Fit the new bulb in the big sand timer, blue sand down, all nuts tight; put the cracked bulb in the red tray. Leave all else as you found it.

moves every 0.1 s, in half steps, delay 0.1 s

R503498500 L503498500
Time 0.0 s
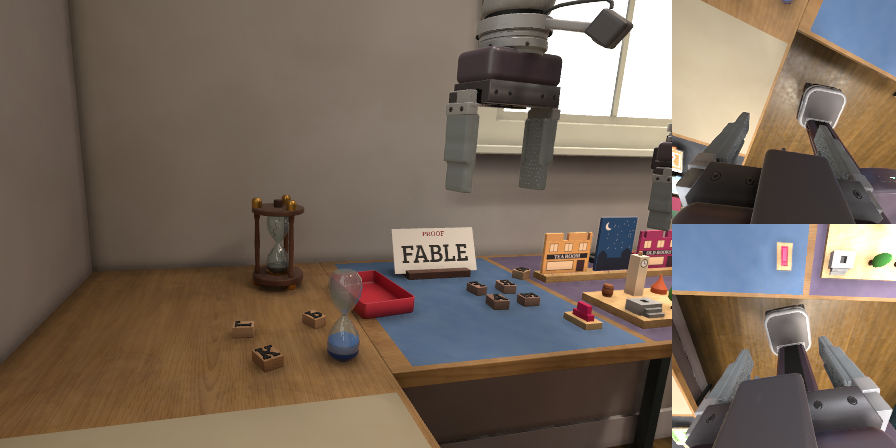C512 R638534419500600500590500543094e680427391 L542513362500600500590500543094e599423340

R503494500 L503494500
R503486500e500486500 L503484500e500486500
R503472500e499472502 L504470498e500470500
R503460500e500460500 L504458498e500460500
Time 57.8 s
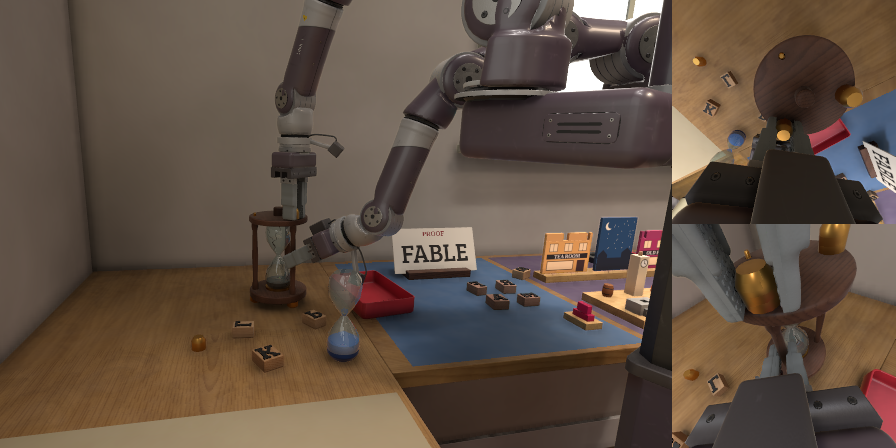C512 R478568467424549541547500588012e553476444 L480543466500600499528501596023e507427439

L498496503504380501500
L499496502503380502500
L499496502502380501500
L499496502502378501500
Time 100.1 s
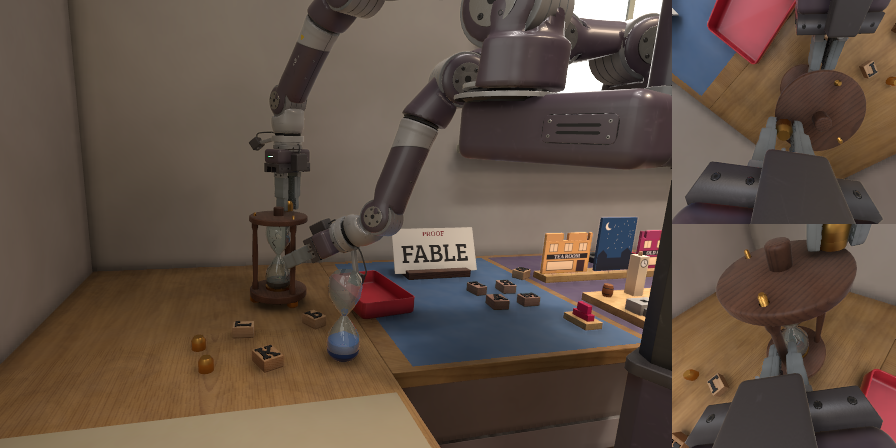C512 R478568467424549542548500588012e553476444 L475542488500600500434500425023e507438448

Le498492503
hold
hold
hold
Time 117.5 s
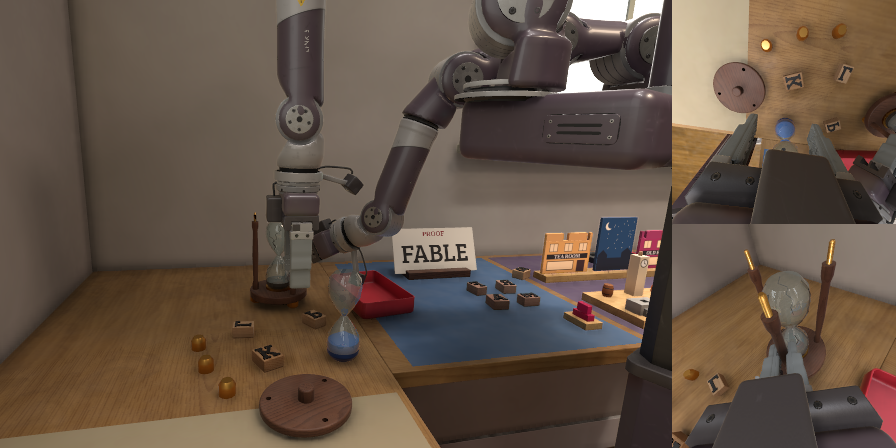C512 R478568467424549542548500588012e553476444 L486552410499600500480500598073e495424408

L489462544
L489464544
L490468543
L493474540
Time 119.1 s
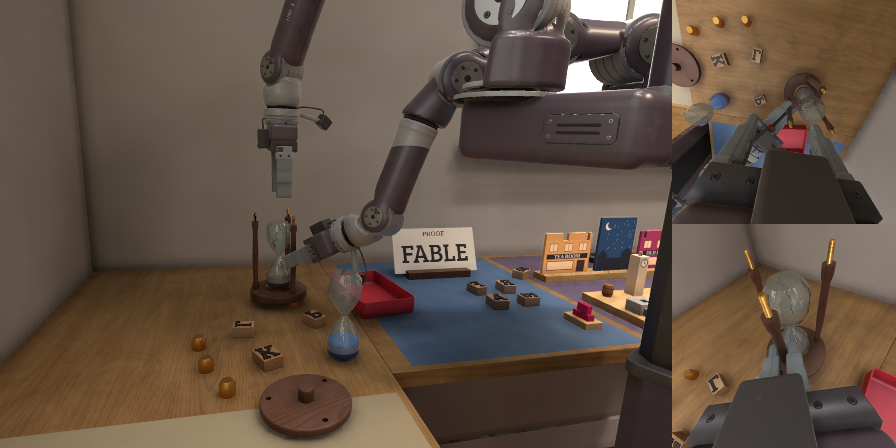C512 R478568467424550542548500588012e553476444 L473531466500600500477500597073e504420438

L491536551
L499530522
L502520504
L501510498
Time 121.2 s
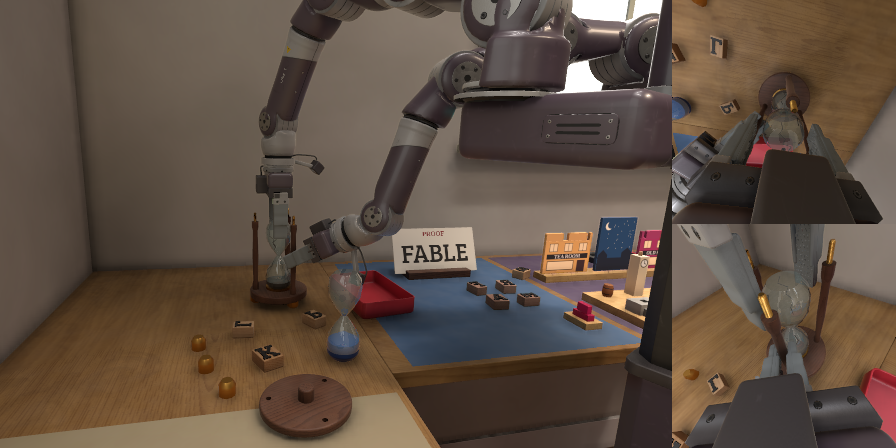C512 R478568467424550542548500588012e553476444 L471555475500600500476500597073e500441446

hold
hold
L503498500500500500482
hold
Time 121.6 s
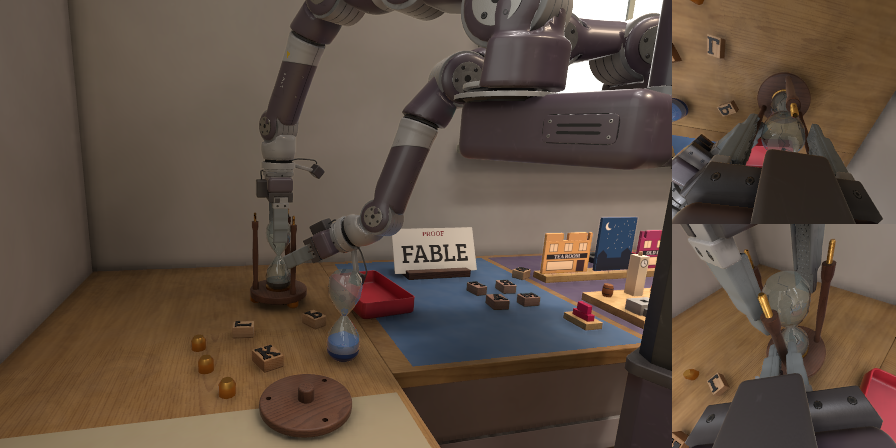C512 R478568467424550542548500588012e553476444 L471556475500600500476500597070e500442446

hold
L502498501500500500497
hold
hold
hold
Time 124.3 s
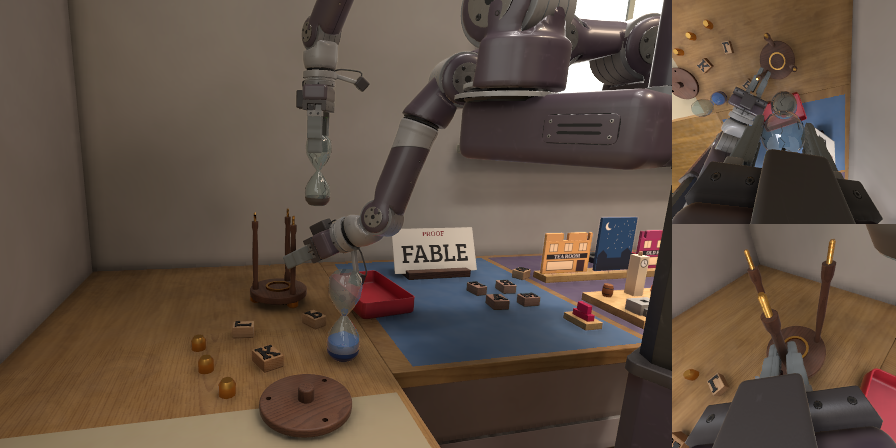C512 R478568467424549542548500588012e553476444 L496514483499600500529500596056e523409443

L579600525501556498500
L573600523501554498500
L567594521500550500500
L558582516500542500500
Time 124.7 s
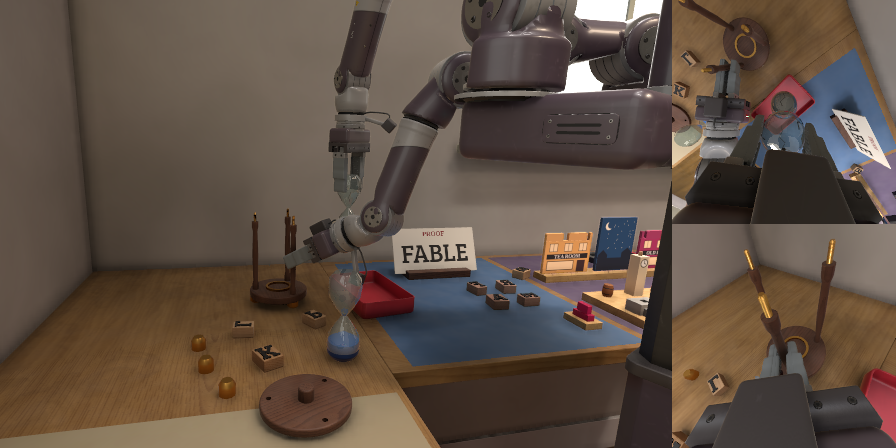C512 R478568467424549542548500588012e553476444 L512536488500600500565500576056e528422454

L546564512500534500500
L531542509503522500500
L518524506503512500500
L509510502500506500500
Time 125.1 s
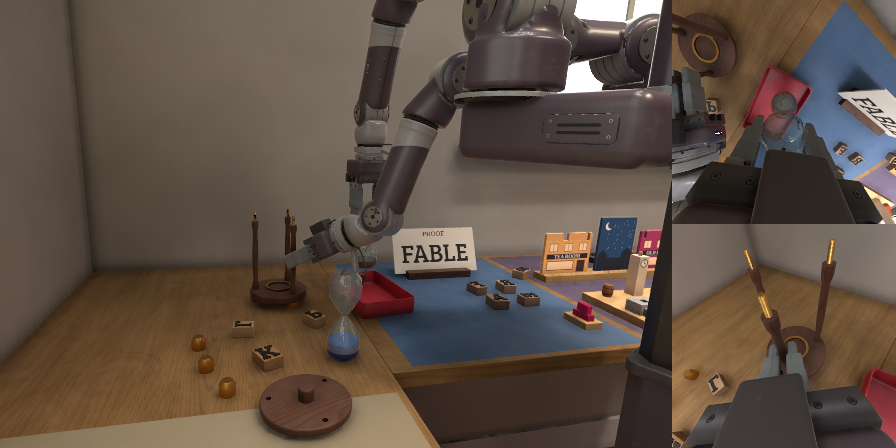C512 R478568467424550541548500588012e553476444 L521548490500600500580500560056e531429459

L504504501
hold
hold
hold
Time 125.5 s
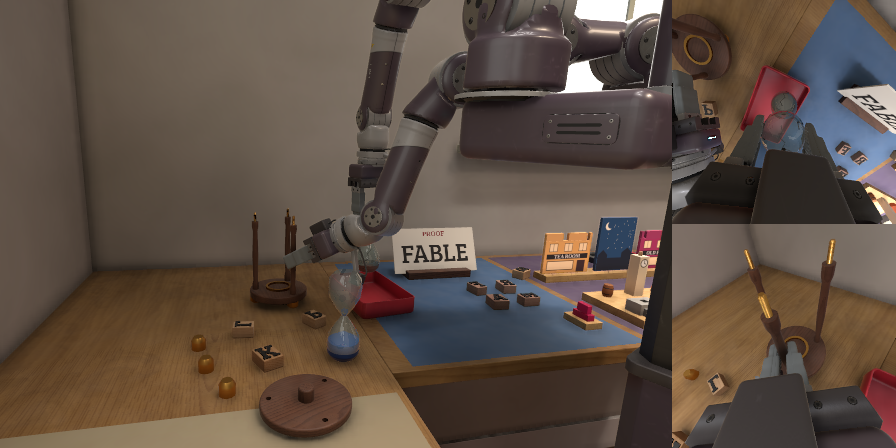C512 R478568467424550541548500588012e553476444 L521550491500600500581500559056e531430460

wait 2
L507506498
L511516496
L510532497
L507544498
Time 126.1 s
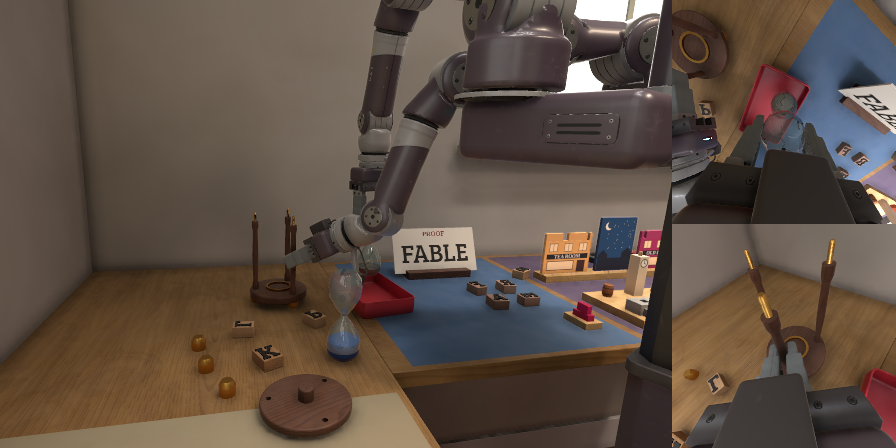C512 R478568467424550541548500588012e553476444 L523553490500600500581500559056e531433461

L505542496
L504532498
L503522500
L502514501
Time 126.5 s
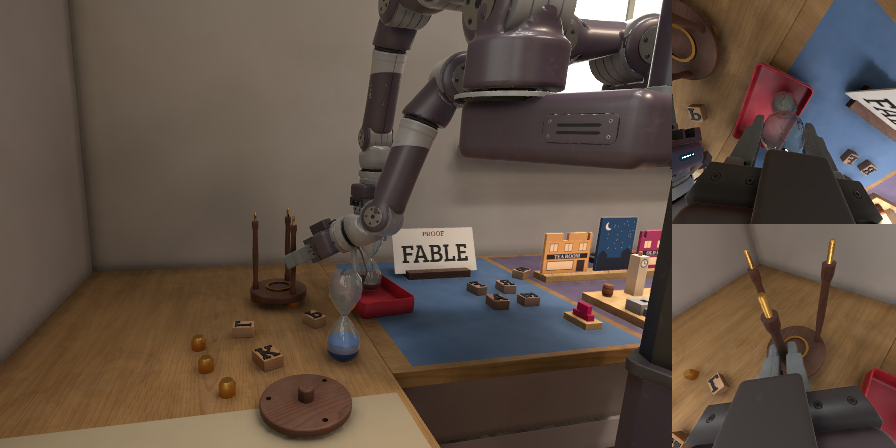C512 R478568467424550541548500588012e553476444 L523561490500600500581500559056e531440463

L503506500
hold
hold
hold
L500500500500502500519
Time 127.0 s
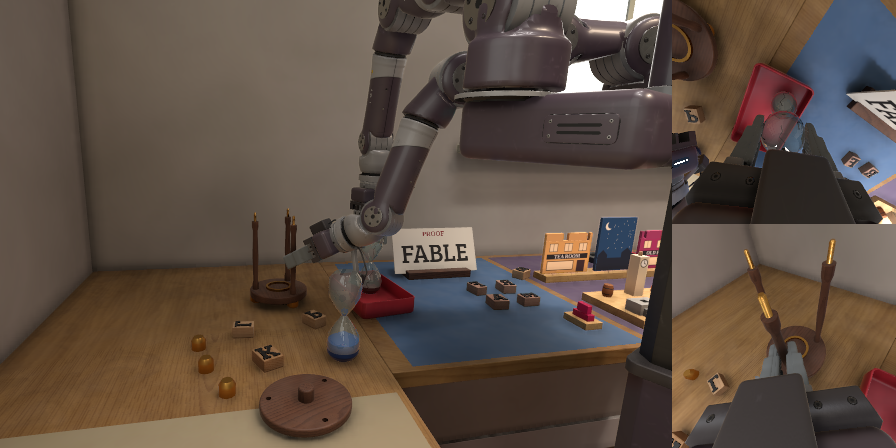C512 R478568467424550541548500588012e553476444 L523562490500600500581500559056e531441463

hold
hold
hold
L503492500
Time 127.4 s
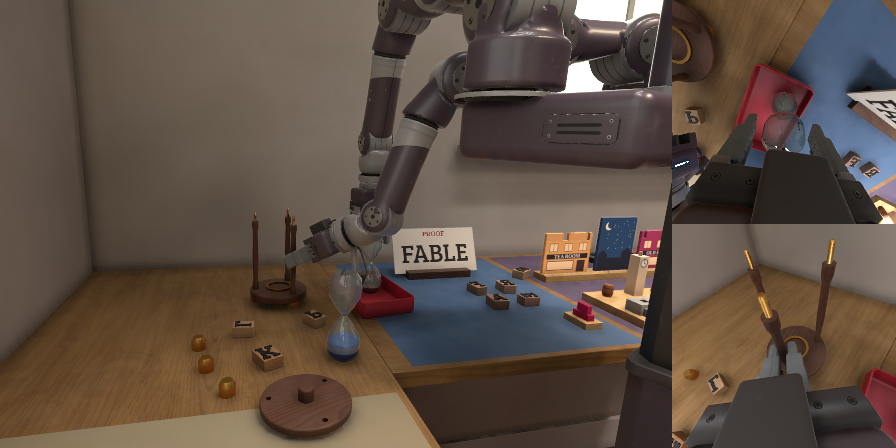C512 R478568467424550541548500588012e553476444 L523563490500600500581500558075e531441463

L503484500
L501468498
L501446498
L500430500
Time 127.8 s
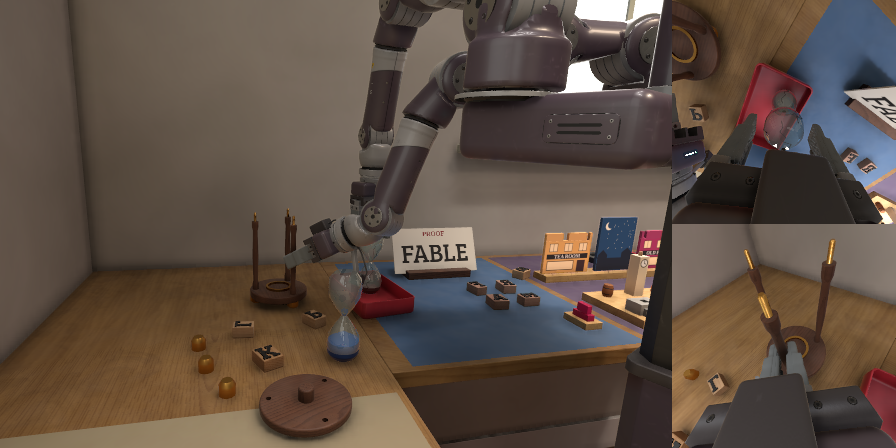C512 R478568467424550541548500588012e553476444 L523556490500600500581500558075e531435461

L498422499
L489416492
L476410482500502500500
L459414464500506500500
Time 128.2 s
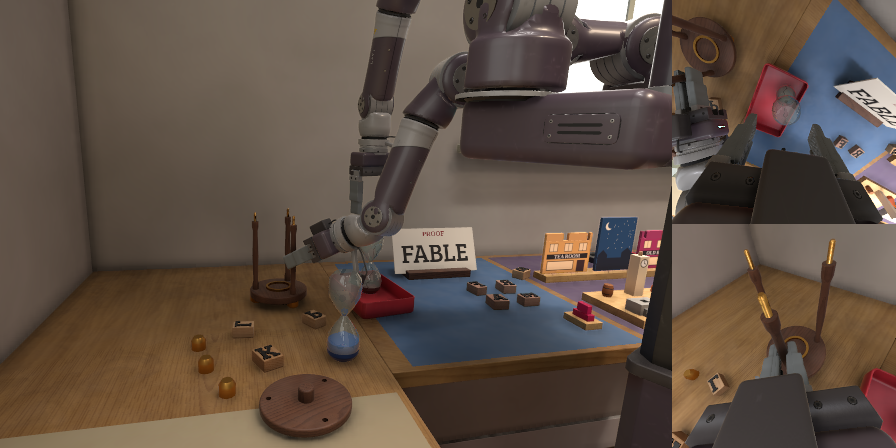C512 R478568467424549541547500588012e553476444 L520538488500600501582500557075e531420454

L438428443498512499500
L423442426498518499500
L418454416499520502500
L424468408499522502500
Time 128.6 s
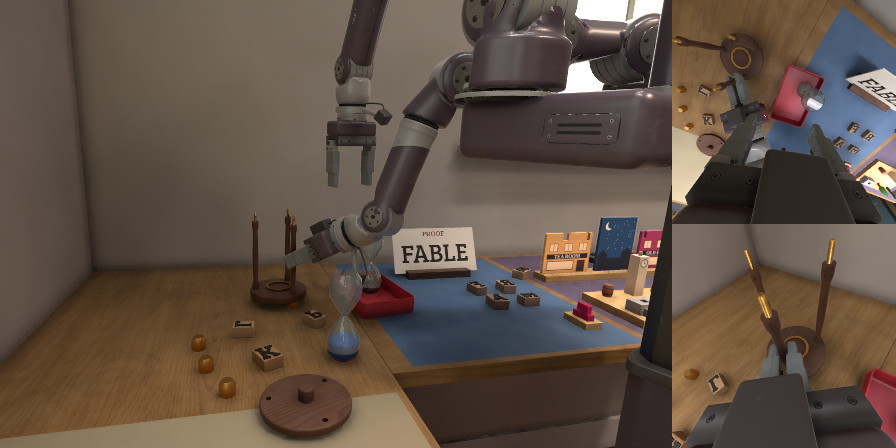C512 R478568467424550541547500588012e553476444 L505525474500600501588499548075e524409441

L433482396497522500500
L446496386497522500500
L462510381498520503500
L479522379498520503500
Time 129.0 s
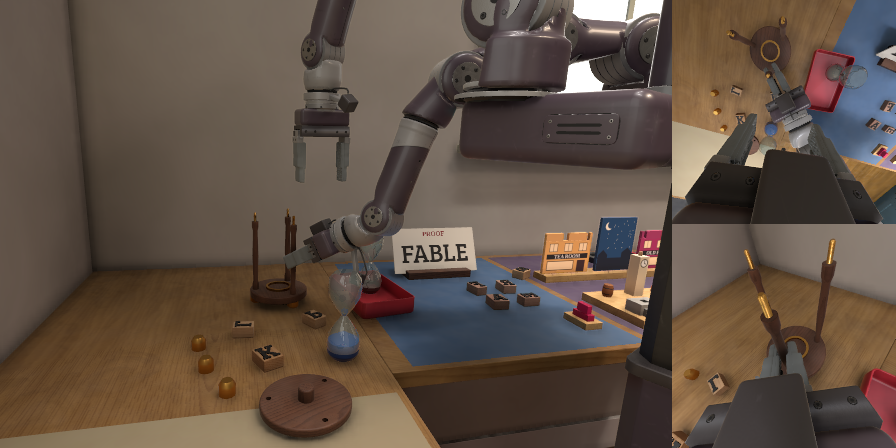C512 R478568467424550541547500588012e553476444 L492524451501600501594499533075e515404428

L490532377499518502500
L503542387497516500500
L519552399497514500500
L536558417496510502500
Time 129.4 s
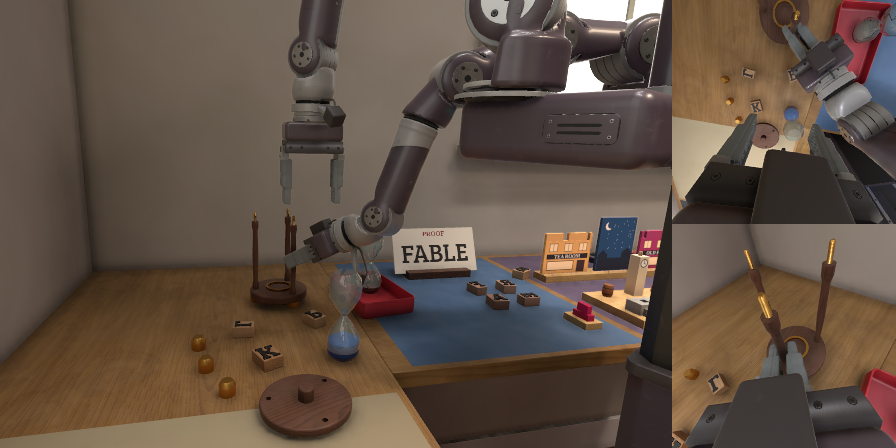C512 R478568467424550541547500588012e553476444 L492533427501600501598499521075e507407418

L548562436
L555562457500502500500
L554554468
L544540481
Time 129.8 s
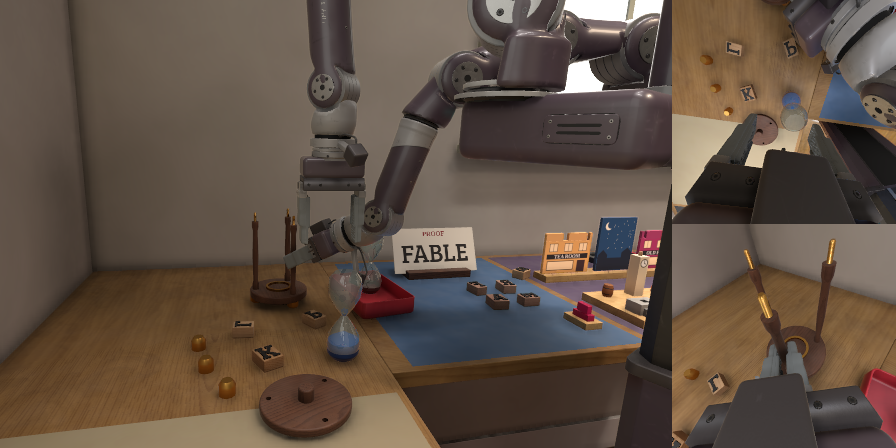C512 R478568467424550541547500588012e553476444 L502546417501600501598499519075e500418417

L528524489499500502500
L516514492
L508506496
hold
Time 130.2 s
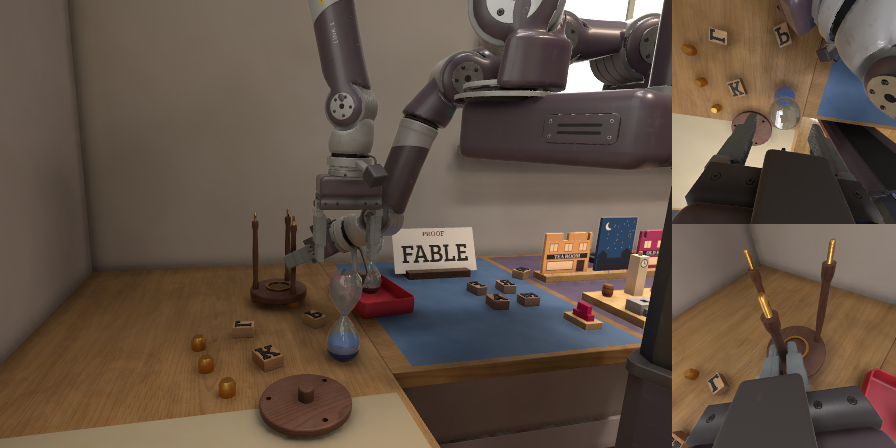C512 R478568467424550541547500588012e553476444 L505550415500600500598500519075e498423418

Le478504513
hold
hold
Le483502510
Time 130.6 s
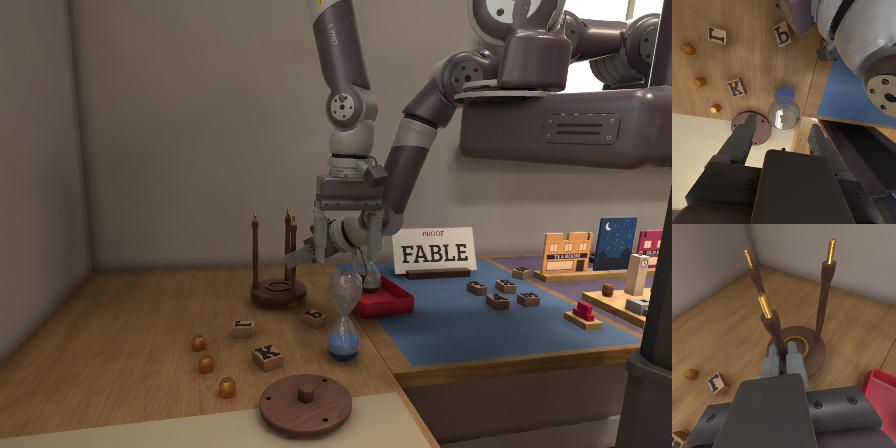C512 R478568467424550541548500588012e553476444 L506550415500600500598500519075e497423418

Le483502510
Le483502510
Le483502510
Le483502510
Le483502510
Le483502510
L503504500
L503512500
L502522501
L502532501
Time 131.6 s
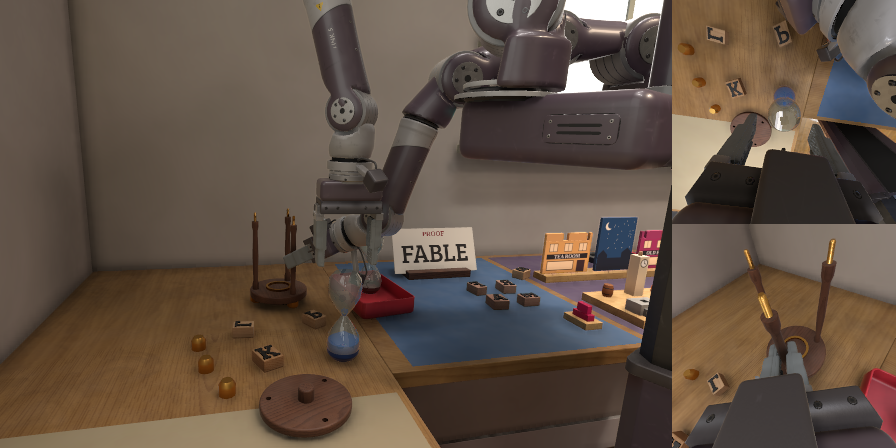C512 R478568467424550541548500588012e553476444 L505553415500600500598500519075e496426419

L503538500
L503540500
L503536500
L502524501
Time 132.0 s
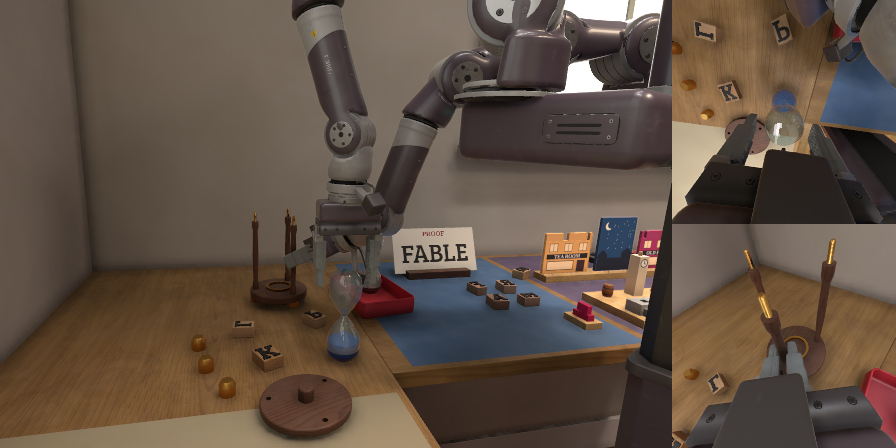C512 R478568467424550541548500588012e553476444 L506561415500600500598500519075e493435420

L503514500
L503506500
Le483508510
Le483506510
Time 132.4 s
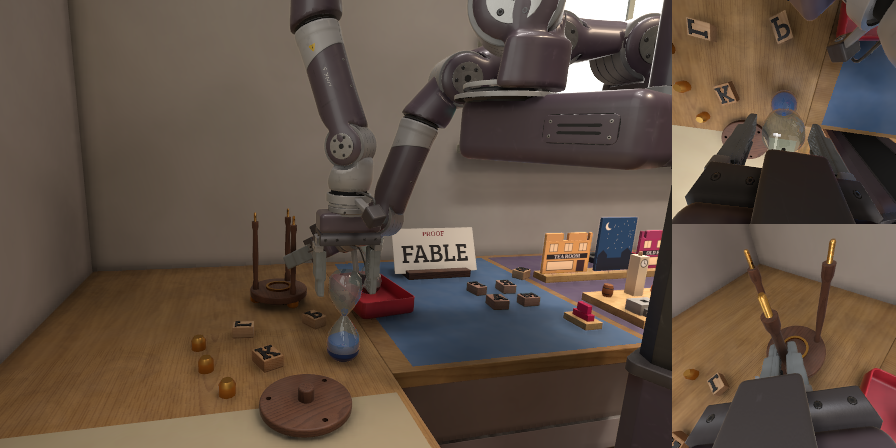C512 R478568467424550541548500588012e553476444 L506563415500600500598500519075e492438421

hold
L503500500
L503500500500500500480
hold
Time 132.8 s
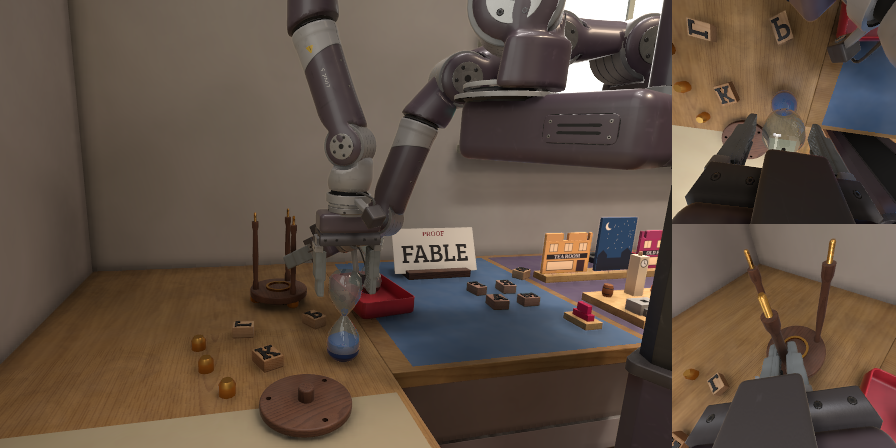C512 R478568467424550541548500588012e553476444 L506564415500600500598500519059e491438421

L502498501
L502498501500500500497
hold
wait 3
L503488500
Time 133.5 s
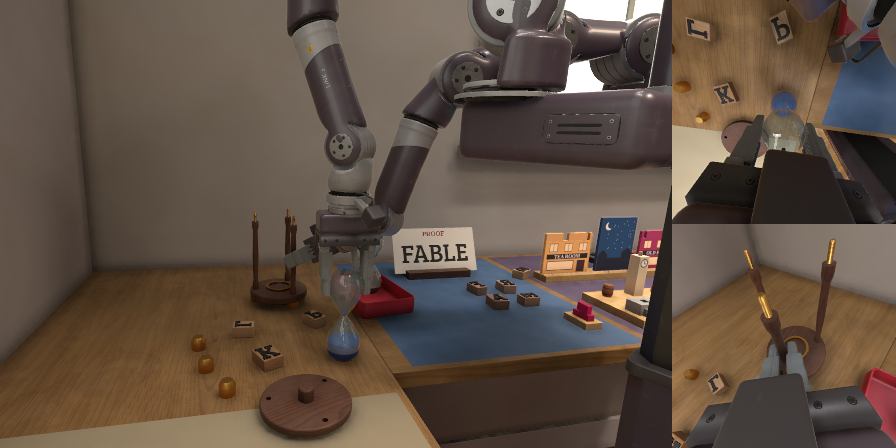C512 R478568467424550541548500588012e553476444 L506564415500600500598500519056e491438421

L502474501
L496452505500494500500
L490430510500484500500
L480410520500468500500
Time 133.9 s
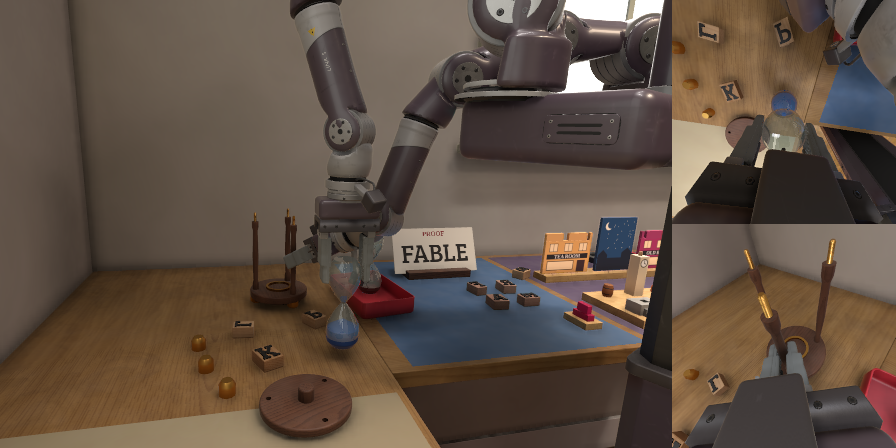C512 R478568467424550541548500588012e553476444 L505554416500600500597500524056e494428420

L470396530500452500500
L462388537500444500500
L458382539500440500500
L456384545500436500500
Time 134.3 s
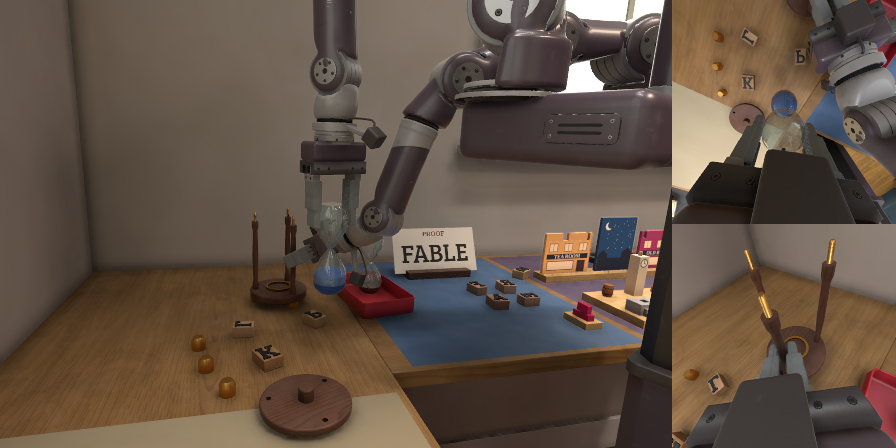C512 R478568467424549542548500588012e553476444 L497530423500600500580500559056e508404416

L452392554500434500500
L441412571500432500500
L434434588502430501500
L434460603502434501500
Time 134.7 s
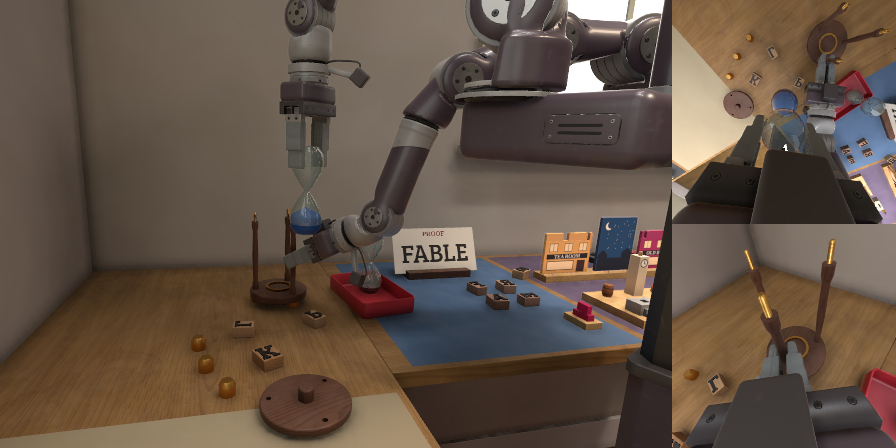C512 R478568467424549542548500588012e553476444 L485511438500600499542500591056e517396416

L441482611502436501500
L453494615502440501500
L464496613502446501500
L477498600502454501500
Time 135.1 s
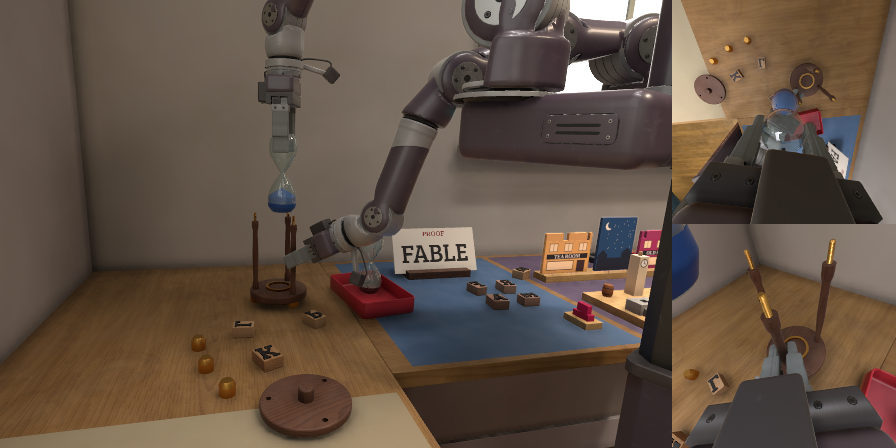C512 R478568467424550541548500588012e553476444 L474509462501600499498501600056e512404428

L484500581503462502500
L490498553503474502500
L497498530502486501500
L499498514502494501500
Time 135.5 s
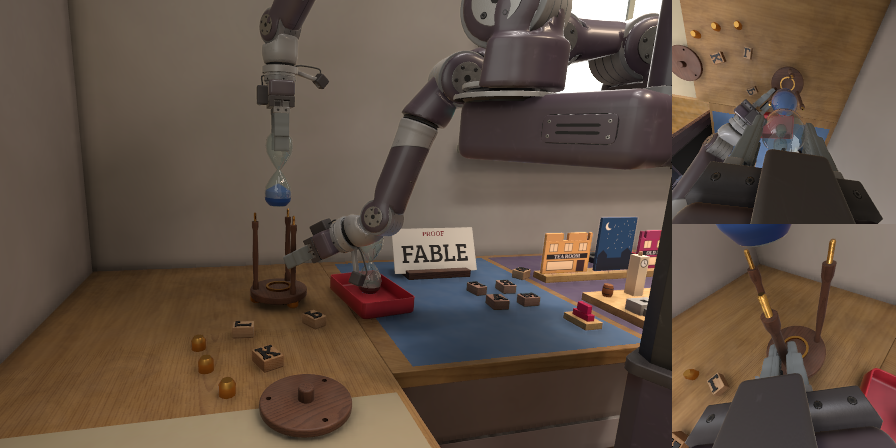C512 R478568467424550541548500588012e553476444 L472509474500600499477501597056e511410435

L500498507
hold
hold
hold
hold
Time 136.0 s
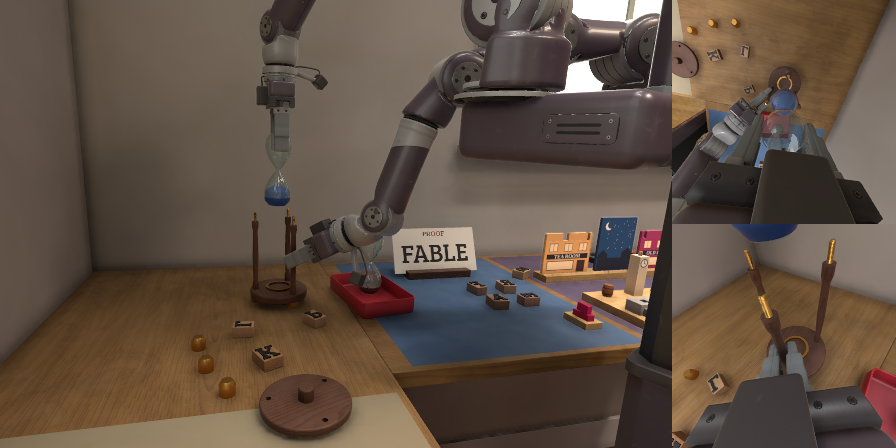C512 R478568467424550541548500588012e553476444 L472509475500600500477500597056e511410435

hold
L504506501
L504518501
L506534502
L507548500
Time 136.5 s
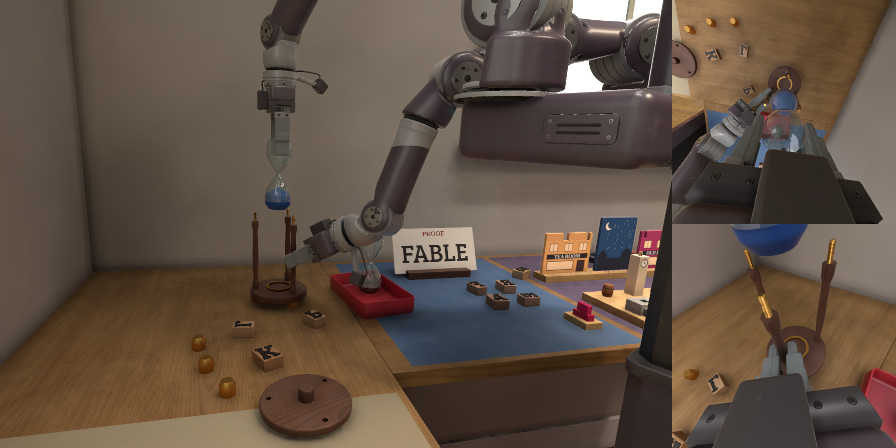C512 R478568467424550541548500588012e553476444 L472514475500600500477500597056e510412436

L506558499
L503564500
L503566500
L506568499
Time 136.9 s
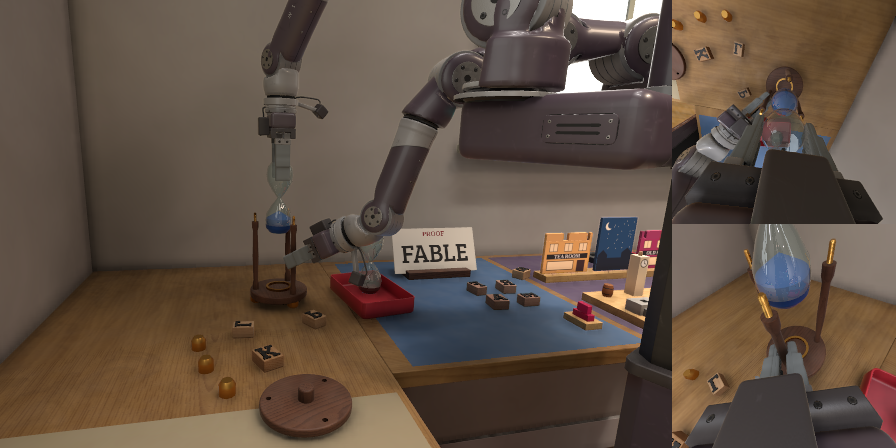C512 R478568467424550541548500588012e553476444 L472528476500600500477500597056e506421440

L504568501
L503568500
L503568500
L503566500
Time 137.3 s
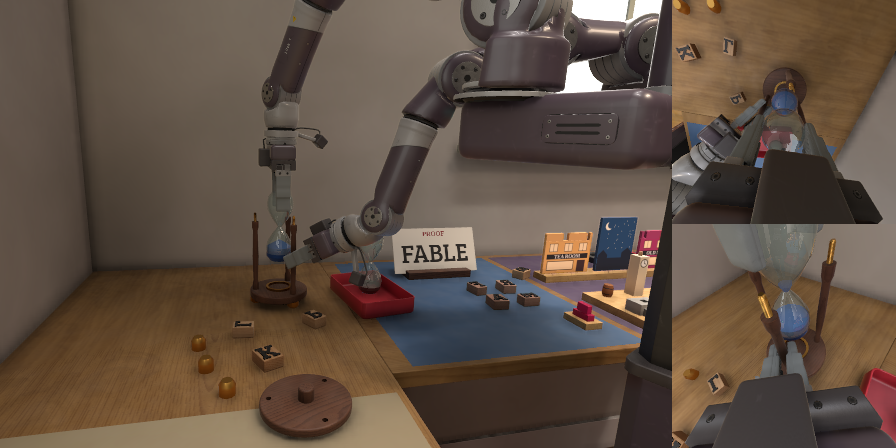C512 R478568467424550541548500588012e553476444 L473544476500600500477500597056e503432444

L503550500
L503534500
L503522500
L503518500
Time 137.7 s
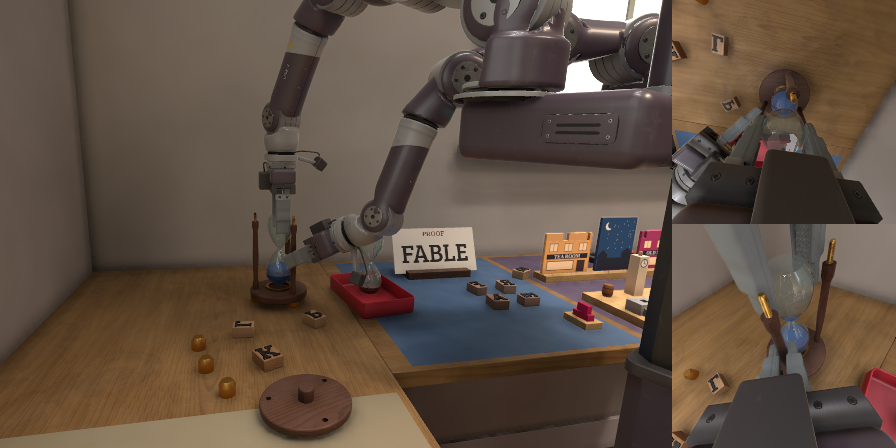C512 R478568467424550541548500588012e553476444 L473553476500600500477500597056e501439446

L503512500
L503512500
L503514500
hold
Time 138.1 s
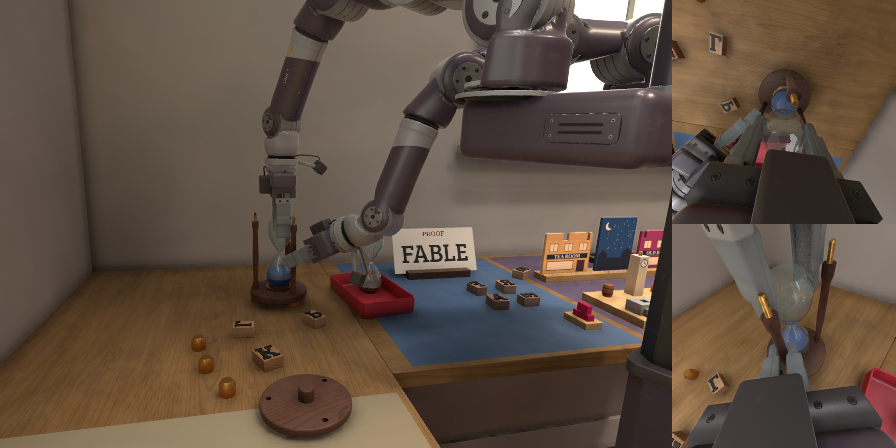C512 R478568467424550541548500588012e553476444 L473554476500600500477500597056e501440446

L503516500
hold
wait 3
L502506501
L502498501
